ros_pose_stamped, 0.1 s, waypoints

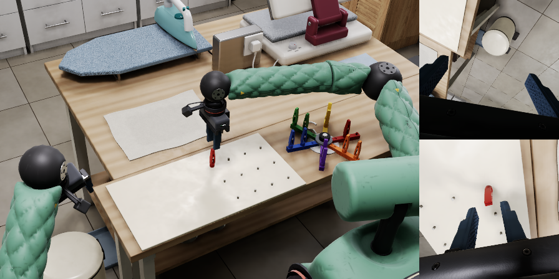R 721 81 111, 0 0 -100, 100 7 0, 32. L 455 567 294, 37 -17 -91, -23 94 -26, 110. Base. Camera -441 630 1214, 69 -32 -65, -40 -92 3
right_pose: {position: {x: 0.7210, y: 0.0813, z: 0.1112}, orientation: {x: -0.683, y: -0.730, z: 0.003, w: 0.000}}
right_gripper: {position: 0.0324}
left_pose: {position: {x: 0.4547, y: 0.5674, z: 0.2945}, orientation: {x: -0.138, y: 0.969, z: -0.110, w: 0.176}}
left_gripper: {position: 0.1100}
base: {forward: 0.0000, left: 0.0000, turn_left: 0.000}

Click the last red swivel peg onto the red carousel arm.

right_pose: {position: {x: 0.7208, y: 0.0817, z: 0.1065}, orientation: {x: -0.675, y: -0.738, z: -0.001, w: 0.001}}
left_pose: {position: {x: 0.4544, y: 0.5670, z: 0.2950}, orientation: {x: -0.135, y: 0.969, z: -0.109, w: 0.177}}
base: {forward: 0.0000, left: 0.0001, turn_left: 0.001}
